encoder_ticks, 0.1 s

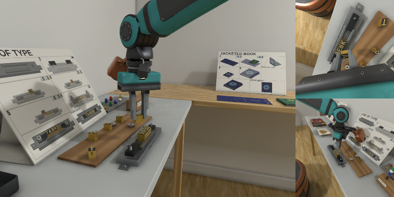R joints 26 -1 111 0 70 19, 576 -248 85, 0 0 -100, 70 71 0, 21. Camera 330 274 262, 38 -90 -22, -92 -39 1
2341,2039,3308,2049,2841,2265,21

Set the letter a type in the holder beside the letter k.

2316,2014,3343,2048,2831,2614,0
